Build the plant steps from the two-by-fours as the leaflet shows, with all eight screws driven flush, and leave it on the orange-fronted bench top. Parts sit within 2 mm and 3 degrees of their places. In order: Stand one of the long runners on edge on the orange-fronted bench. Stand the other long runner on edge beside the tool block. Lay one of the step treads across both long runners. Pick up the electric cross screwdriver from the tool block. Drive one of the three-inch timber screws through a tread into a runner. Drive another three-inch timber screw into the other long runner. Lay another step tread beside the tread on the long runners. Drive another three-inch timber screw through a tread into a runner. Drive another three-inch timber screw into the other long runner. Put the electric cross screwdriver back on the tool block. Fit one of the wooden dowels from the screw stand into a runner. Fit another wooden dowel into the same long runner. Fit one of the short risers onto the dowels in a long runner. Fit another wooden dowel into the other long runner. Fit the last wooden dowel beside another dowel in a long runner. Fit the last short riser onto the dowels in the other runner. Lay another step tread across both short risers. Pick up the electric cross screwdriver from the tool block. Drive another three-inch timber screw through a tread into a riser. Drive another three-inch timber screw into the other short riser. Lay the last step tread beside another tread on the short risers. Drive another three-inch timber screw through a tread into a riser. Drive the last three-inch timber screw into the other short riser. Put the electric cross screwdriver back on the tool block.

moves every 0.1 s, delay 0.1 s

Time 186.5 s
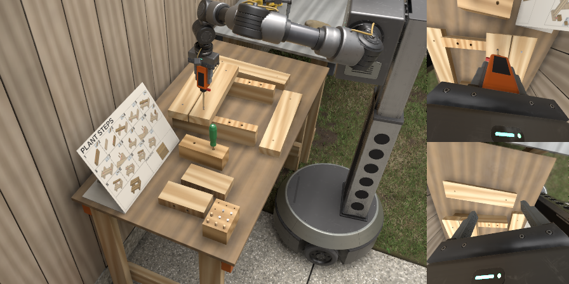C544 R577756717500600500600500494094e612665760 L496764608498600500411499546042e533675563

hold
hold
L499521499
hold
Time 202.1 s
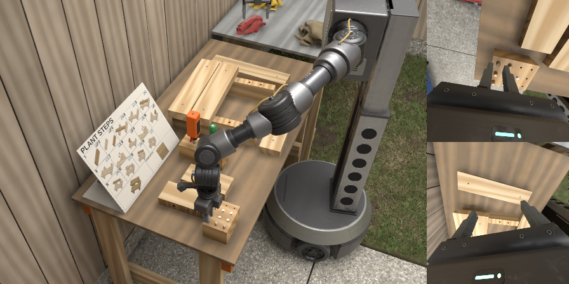C544 R554756717500600500600500502094e587665763 L500807475500600500541500591022e552708494

L500500501
hold
L500501500
L500507500
L500514501
L500516501
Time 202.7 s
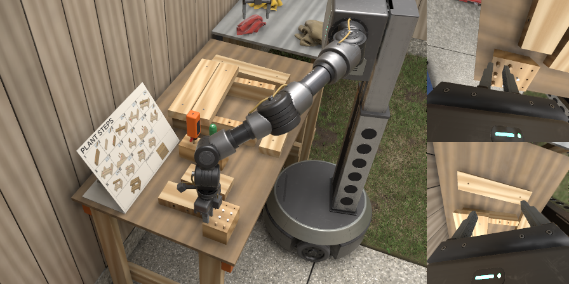C544 R554756717500600500600500502094e587665763 L500809476500600500541500591022e552709494

L500513500
L501507500
L501503500
hold
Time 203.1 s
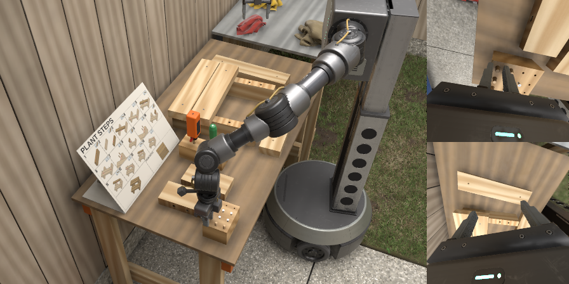C544 R554756716500600500600500502094e587665763 L500813476500600500541500591022e550712496

hold
hold
L500500500500500500478
hold
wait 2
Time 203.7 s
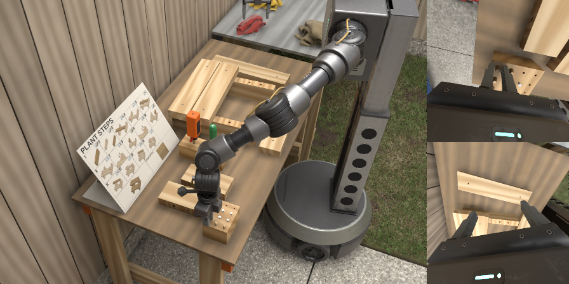C544 R554756716500600500600500502094e587665763 L500814476500600500541500591011e551712496

hold
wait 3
L500488500
L500476501
L502464507
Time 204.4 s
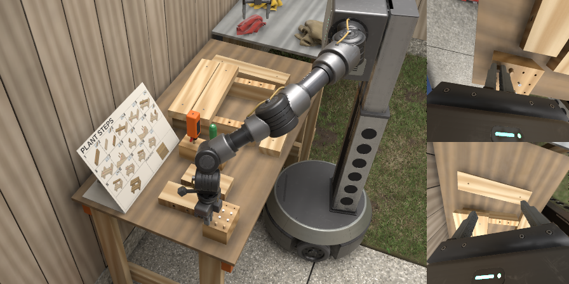C544 R554756716500600500600500502094e587665763 L500813476500600500541500591008e551712496

L507462516
L515469536
L523479555
L527488568
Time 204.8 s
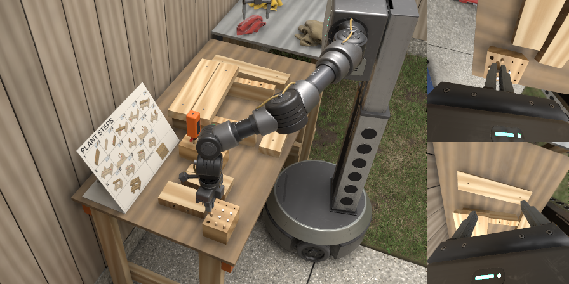C544 R554756716500600500600500502094e587665762 L503799482500600500541500591008e557703489

L528492571
L529494572e502495498
L529494572
L529494573
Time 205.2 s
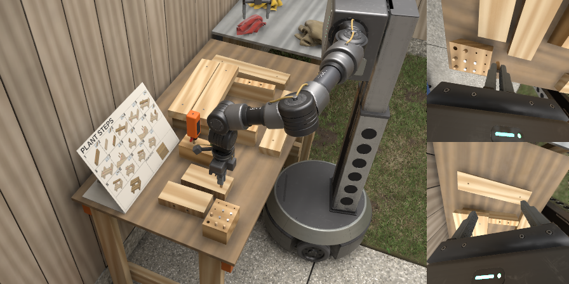C544 R554756716500600500600500502094e587665763 L513795508499600499541501591008e563701485

L529495572
L529494573e470499521
Re501500500 L529494572e464497529
Re501501500 L528494572e457497538
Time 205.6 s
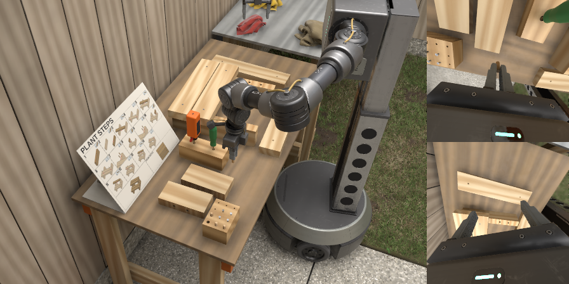C544 R554756716500600501600500502094e587665763 L524793535499600500541501591008e556700490

Re501501501 L527495573e452493550
L524494575e448490563
L520494575e449488573
L515494576
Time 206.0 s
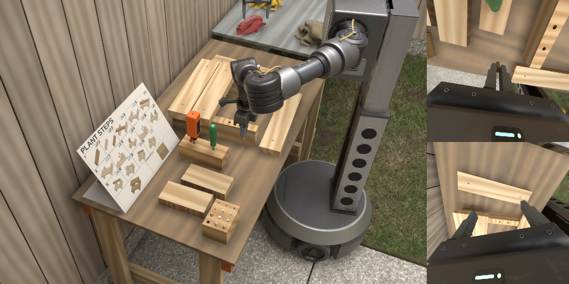C544 R554756716500600500600500502094e587665763 L535790563499600500541500591008e539697508

L512494576e462492583
L510494576e471487588
L507493576e479484586
L506493576e488489584
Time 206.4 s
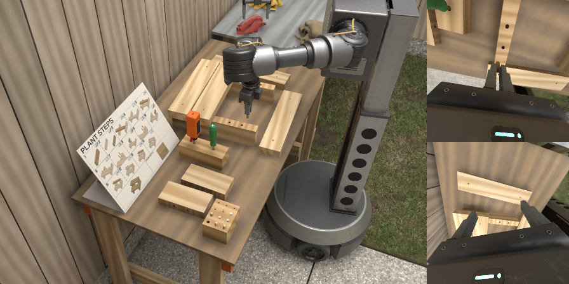C544 R554757717500600500600500502094e587665763 L540788592500600500541500591008e524693540

L506493576e495494579
L507493576
L506493575
L506494575
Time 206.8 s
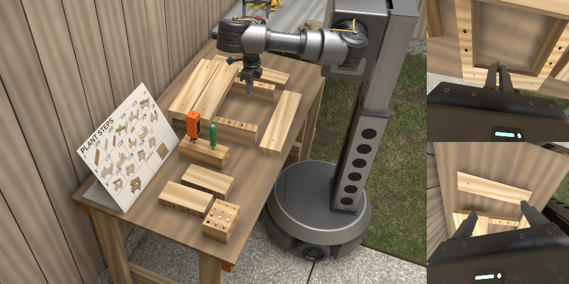C544 R554756717500600500600500502094e587665763 L543785621500600500541500591008e521690572

L506495575
L507501573
L506509569e524508563
L504523554
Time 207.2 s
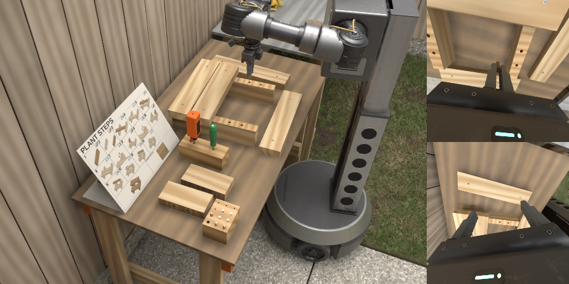C544 R554756717500600501600500502094e587665763 L545784650500600500541500591008e527691598

L502534536
L500538517
L499533505
L498521499e500521500
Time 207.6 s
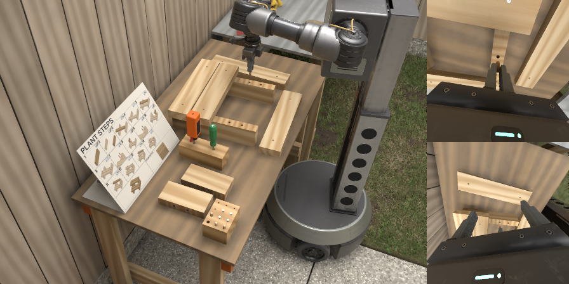C544 R555756717500600500600500502094e588665763 L547795667500600500541500591008e534699614

Le499512498
hold
hold
hold
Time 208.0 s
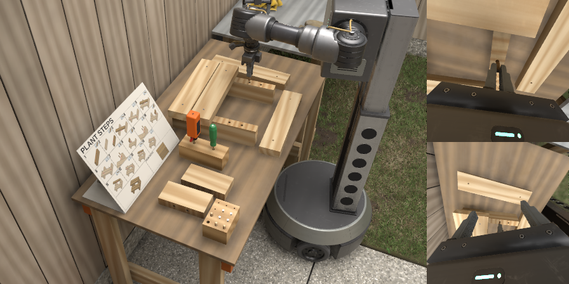C544 R554756717500600500600500502094e588665763 L547800667500600500541500591008e534704614

hold
L500500499
hold
L500500499
hold
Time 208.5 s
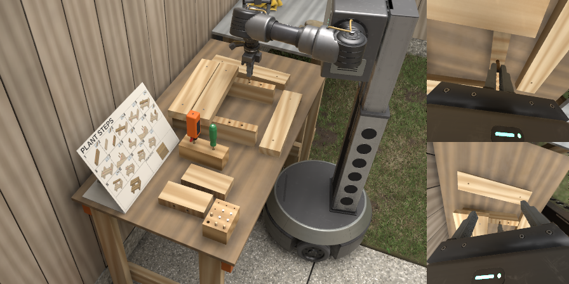C544 R554756717500600500600500502094e588665763 L547800666500600500541500591008e534704614

hold
L501505499
L502510499
L502514499
L501514500
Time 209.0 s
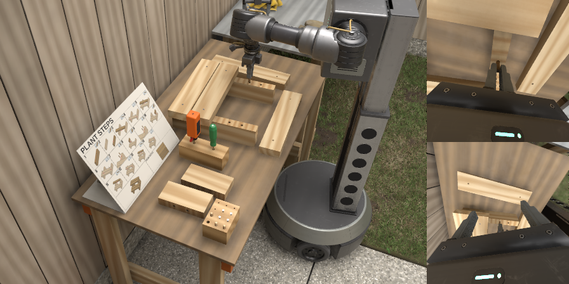C544 R554756717500600500600500502094e588665763 L547803666500600500541500591008e534705613

L500509500
L500506499
L500505499
hold
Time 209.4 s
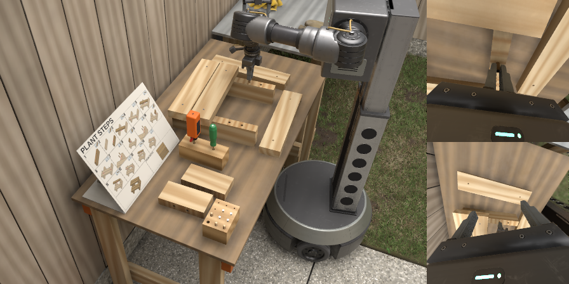C544 R555756716500600500600500502094e588665763 L547804666500600500541500591008e534707614

hold
L499500500
hold
hold
hold
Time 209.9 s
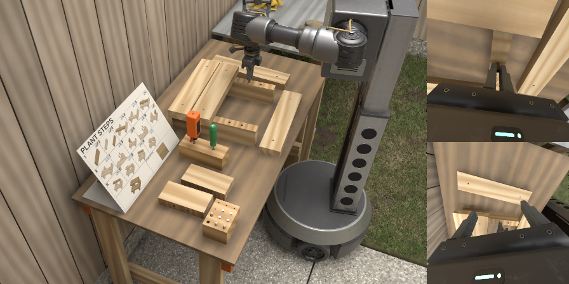C544 R554756717500600500600500502094e588666763 L547804666500600500541500591008e534707614

L500500500500500500500
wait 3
L500500500500500500511
hold
hold
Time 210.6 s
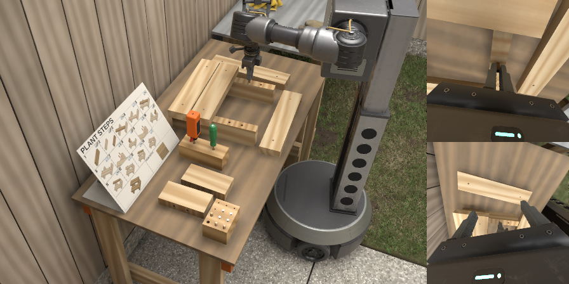C544 R554756717500600500600500502094e588665763 L547804666500600500541500591008e534707614

hold
L500497499
L500486499
L500478499
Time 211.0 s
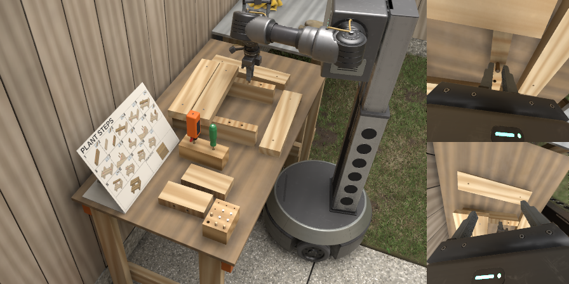C544 R554756717500600500600500502094e588665763 L547804666500600500541500591019e534707614

L501482499
L501492499
hold
hold
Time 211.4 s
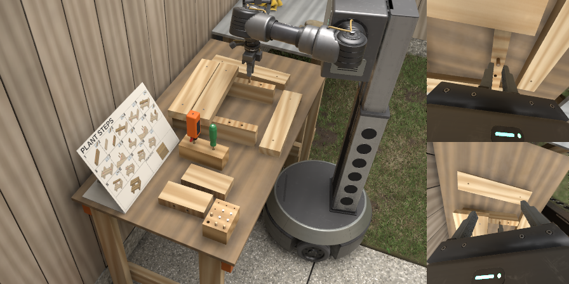C544 R554756717500600500600500502094e588665763 L547798666500600500541500591019e533703613

L500501500500500500481
hold
L500500500
hold
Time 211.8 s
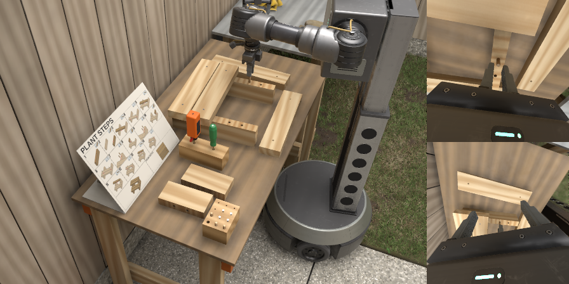C544 R554756717500600500600500502094e588665763 L547798666500600500541500591011e533703613

hold
L500506500
L500515500
L501521500
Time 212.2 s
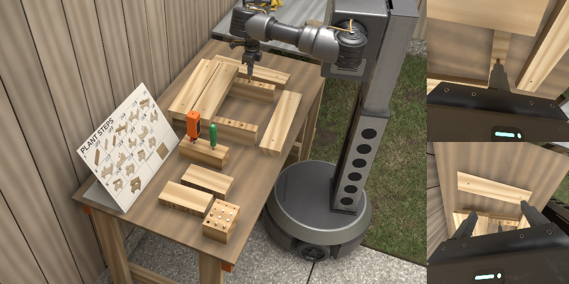C544 R554756717500600500600500502094e588665763 L547800666500600500541500591000e533703613

L500522500
L500520500
hold
hold
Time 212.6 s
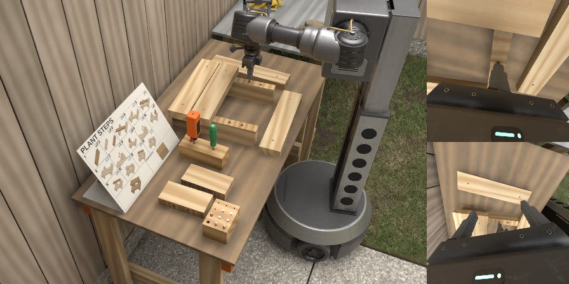C544 R555756716500600501600500502094e588665763 L547803666499600501541500591000e534707613

hold
hold
L500519500
L500523500
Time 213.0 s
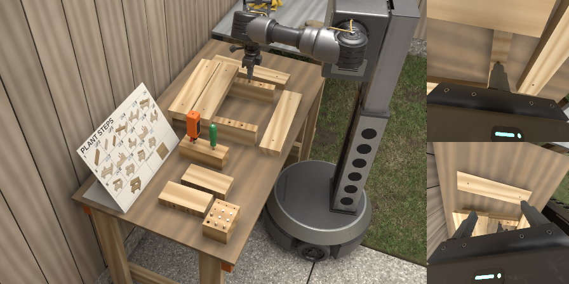C544 R555756716500600501600500502094e587666763 L547803666500600500541500591000e534707613

L500523500
hold
hold
L500502500
L499484496
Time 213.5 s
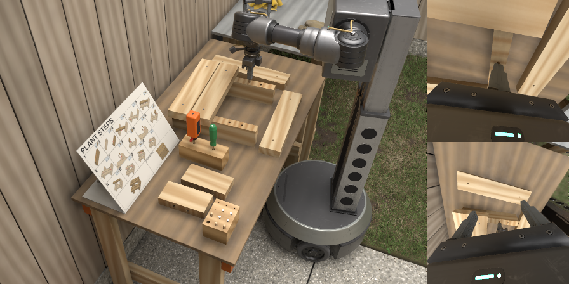C544 R555756716500600501600500502094e588666763 L547804666499600501541500591000e534708614

L496474477
L492471454500500500522
L489484434e474483442
L486494426
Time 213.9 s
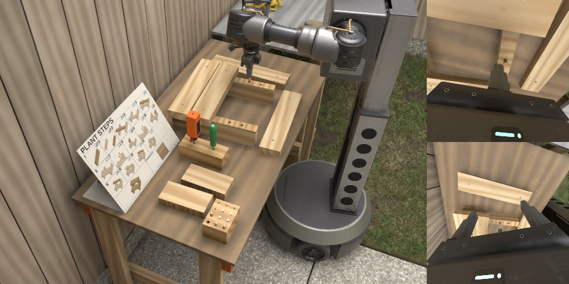C544 R554757717500600500600500502094e588666763 L545797659500600500541500591000e529703606

L485501425
L485502426
L485503427
L486502426e497497427
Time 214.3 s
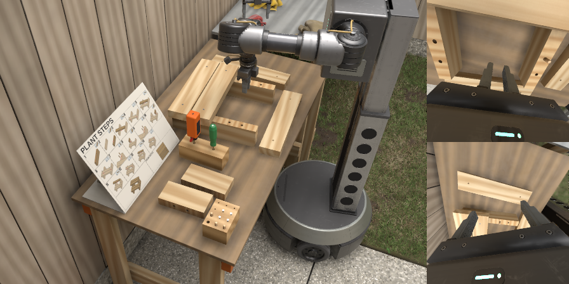C544 R554756717500600500600500502094e588666763 L539796630500600500541500591022e521700579

L486502425e502494425
L486502425
L485503425
L486504426
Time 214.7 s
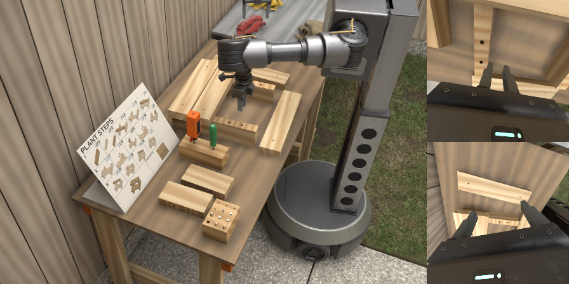C544 R554756716500600500600500502094e587665763 L534797602500600500541500591022e521698550

L485502426
L486501426
L486502425e537495434
L486502426
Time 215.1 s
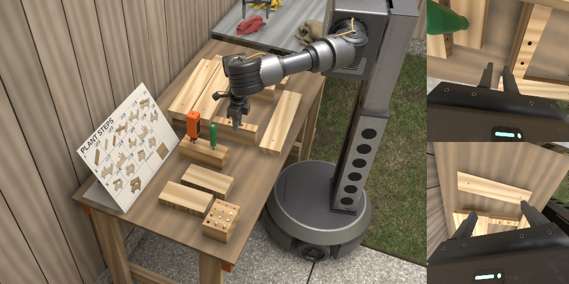C544 R554756717500600500600500502094e587665763 L528798573500600500541500591022e531698520

L485502426
L485501426e543507452
L485502426
L486503425
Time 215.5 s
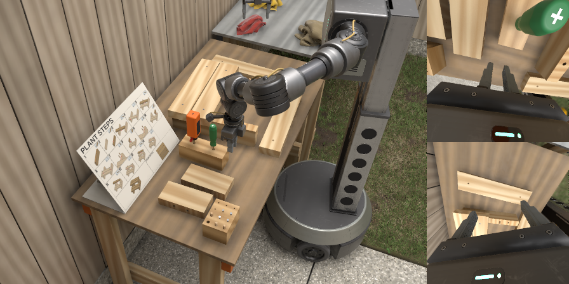C544 R554756717500600500600500502094e588665763 L522798544500600501541499591022e547698499

L485502425
L485502426
L485502427
L485502427
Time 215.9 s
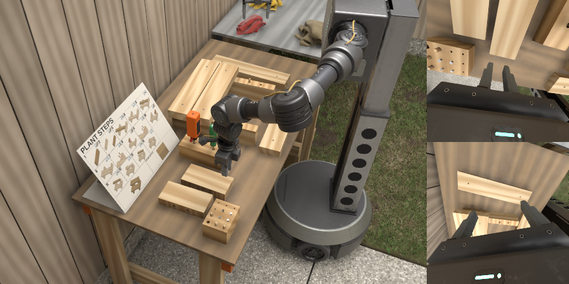C544 R554756716500600500600500502094e588666763 L516799516501600501541499591022e560700487

L486502428
L486503430
L488505438
L489509448
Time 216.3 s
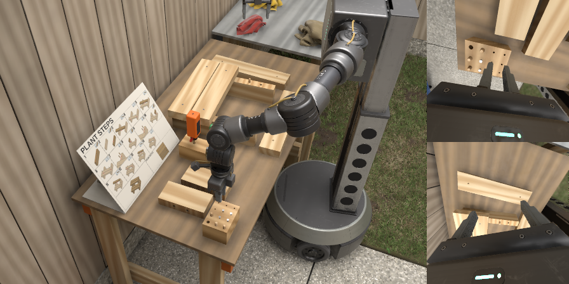C544 R554756716500600500600500502094e588666763 L510800488500600501541499591022e564701485

L492515466
L495520483
L498516495
L500508499
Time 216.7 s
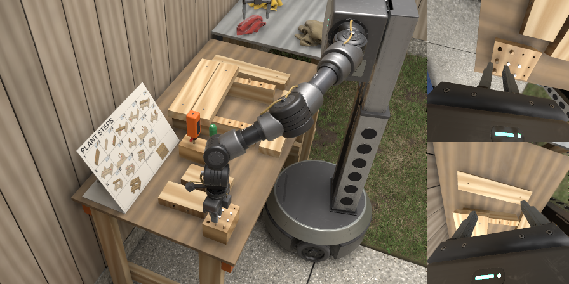C544 R554756716500600500600500502094e588666763 L507805473500600501541499591022e559705488

hold
L500500501
hold
L499504501
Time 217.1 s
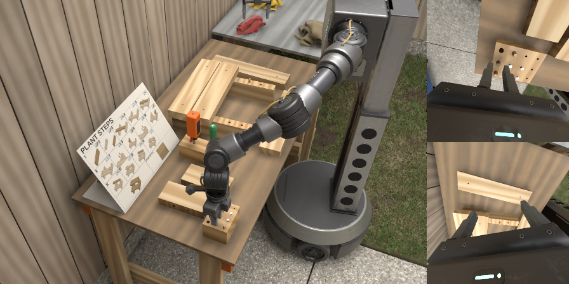C544 R554756716500600500600500502094e588666763 L507807472500600500541500591022e558706489

L500511501
L500515501
L501515500
L500510500
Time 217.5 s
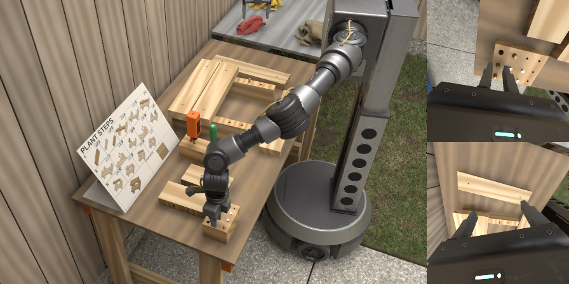C544 R554756717500600500600500502094e588666763 L507811472500600500541500591022e557708490

hold
hold
hold
L500500500500500500478
hold
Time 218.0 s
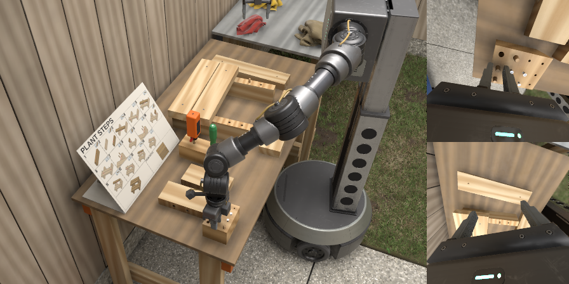C544 R554756717500600500600500502094e588666763 L507813472500600500541500591022e557710490

hold
hold
hold
hold
hold
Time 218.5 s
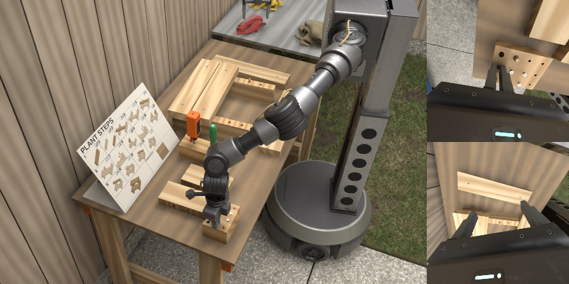C544 R554756717500600500600500502094e588666763 L507813472500600500541500591008e556710490

hold
hold
hold
L501500501
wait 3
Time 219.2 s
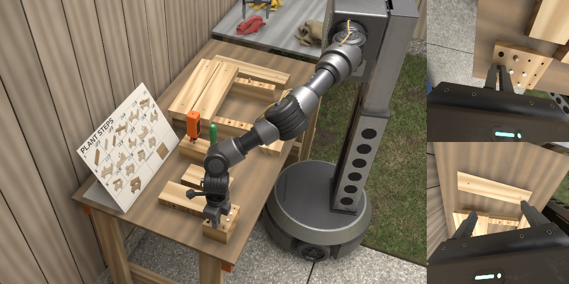C544 R554756716500600500600500502094e588666763 L507813473500600500541500591008e557710490

L500489501
L500477500
L499464497
L499459492
L495464482
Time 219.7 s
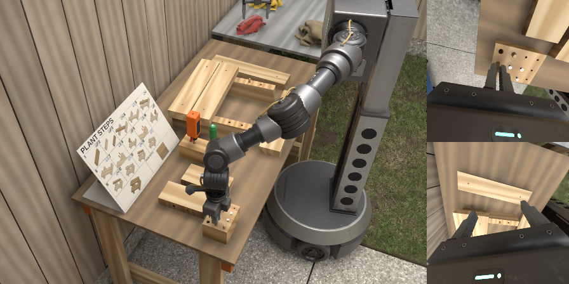C544 R554756716500600500600500502094e588666763 L507806472500600500541500591008e559706488

L494475476
L499486495
L505492520
L507495524
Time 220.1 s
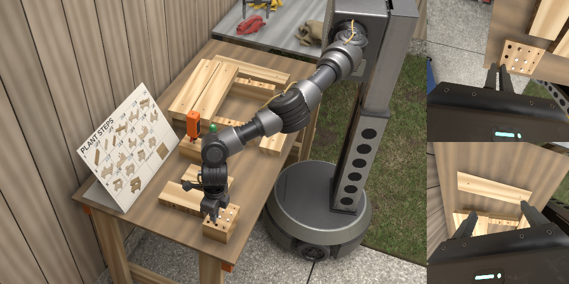C544 R554756716500600500600500502094e588666763 L505795467500600501541499591008e558702489

hold
L501498503
L499500500500500500500
hold
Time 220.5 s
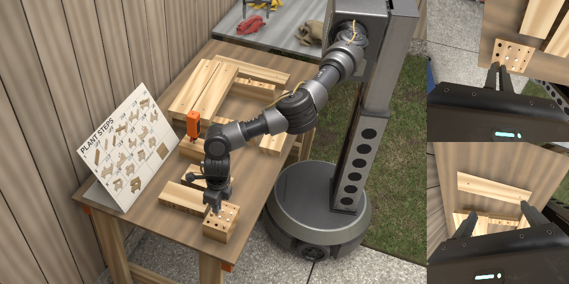C544 R555756717500600500600500502094e588666763 L507794473500600500541500591008e562700486

hold
B500500495
B500500481
R501500501 L499500501 B500500462
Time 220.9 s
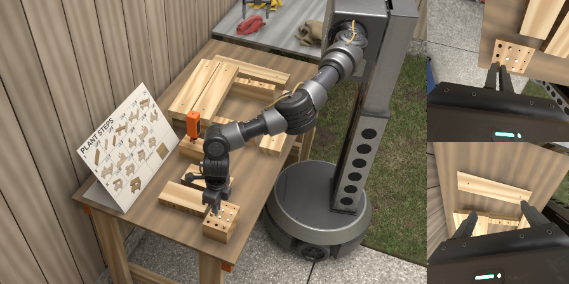C544 R555756717500600501600500502094e588666763 L507794473500600500541500591008e561700486

L498500503 B500500447
B500500442
R501501503 B500500445
L501499500 B500500457
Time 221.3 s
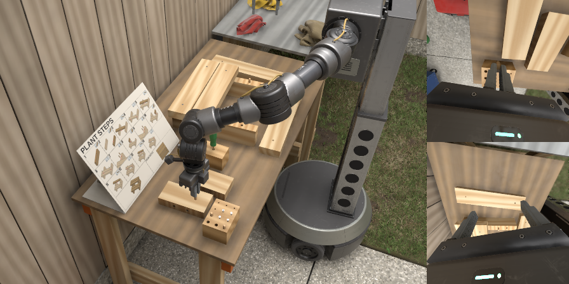C544 R568756728501600500599500488094e608666769 L487794494500600500553500584008e543700499

R501499498 L501500498 B500500475
R499499497 L501501497 B495500495
R498499497 L501502496 B483500510
B469499520
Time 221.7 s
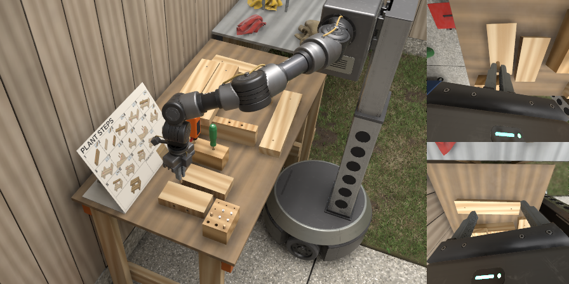C544 R578757735500600500598500480094e621666772 L477794508500600500560500580008e533700508

B462499523
B464499520
B477500511
L496500503
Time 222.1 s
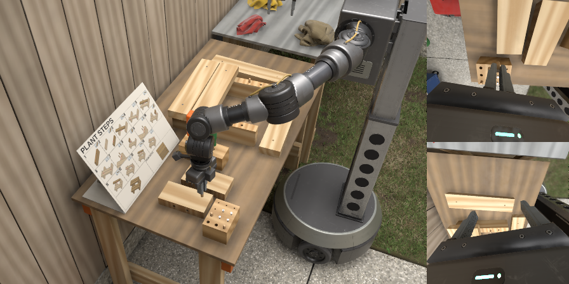C544 R585756724500600501599500486094e625666765 L498794491500600500556500583008e553700496

hold
hold
hold
hold
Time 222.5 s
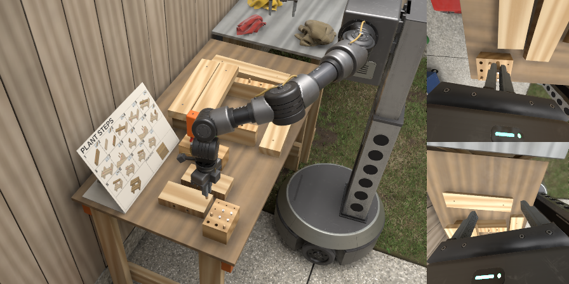C544 R584757724501600500599499486094e626666764 L498794491501600500555500583008e556700495

hold
hold
hold
hold
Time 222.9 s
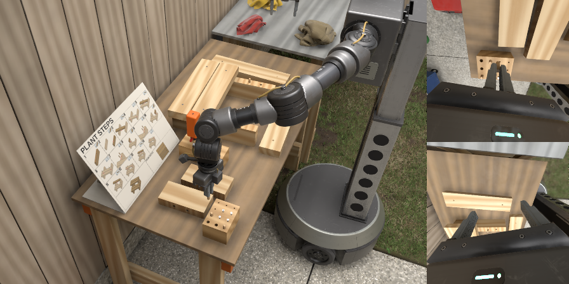C544 R586756723500600501599500486094e626666764 L500794490500600500555500583008e556700495

hold
hold
L507499516
L512500536
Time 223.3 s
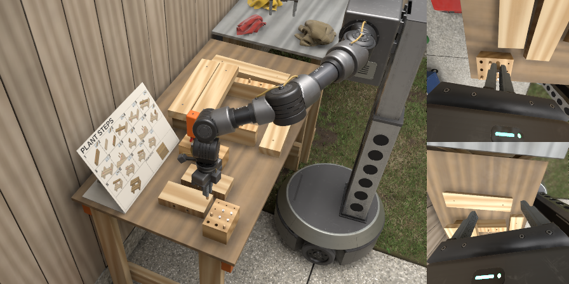C544 R586756723500600500599500486094e626666764 L500794490500600500555500583008e556700495

L517500555
L522499565
L525499570
L526499572
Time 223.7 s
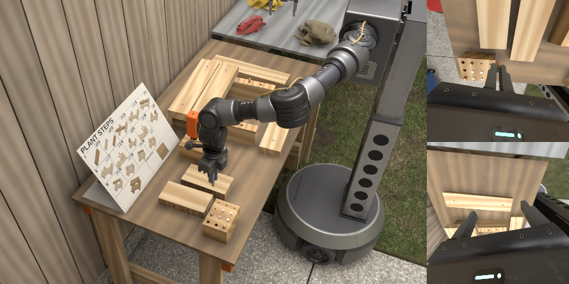C544 R585756723500600500599500486094e626666764 L506794508500600499555501583008e559700492

L525500572e485496514
L525500573
L525500574
L525500573
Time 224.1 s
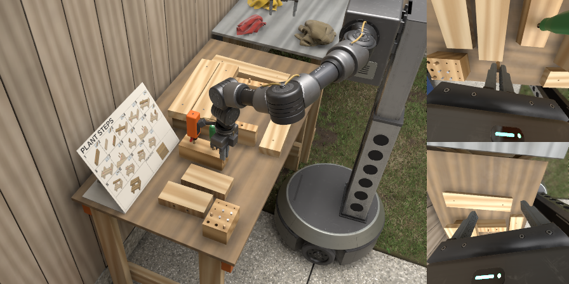C544 R585756723500600500599500486094e626666764 L516794535500600499555501583008e554699496

L525500573e467500540
L525500573e465500547
L525500572e465499554
L525500572e467501561
